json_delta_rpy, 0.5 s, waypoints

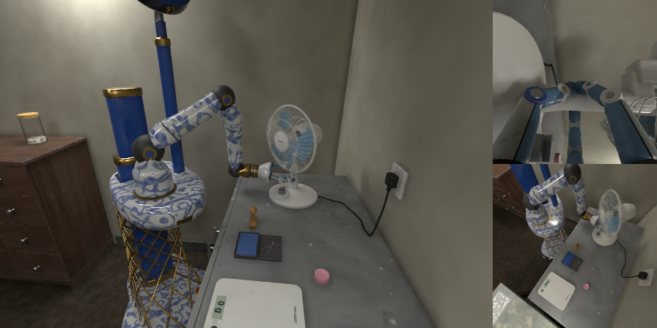R 310 510 891, 76 64 -4, 34 -35 87, 18, tips 0 -5 145, 5 3 146, -35 20 146. Camera 954 -238 1350, -73 56 -38, 61 79 -1

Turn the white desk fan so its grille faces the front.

{"arm": {"position": {"x": -0.6, "y": 0.1, "z": 20.8}, "rotation": {"roll": 0.0, "pitch": 0.0, "yaw": 0.1}, "grip": 0.19, "thumb": {"thumb_x": 0.0, "thumb_y": 27.7, "thumb_z": -22.0}, "index": {"index_x": -36.0, "index_y": -20.6, "index_z": -37.9}, "middle": {"middle_x": 41.1, "middle_y": -23.7, "middle_z": -23.1}}}
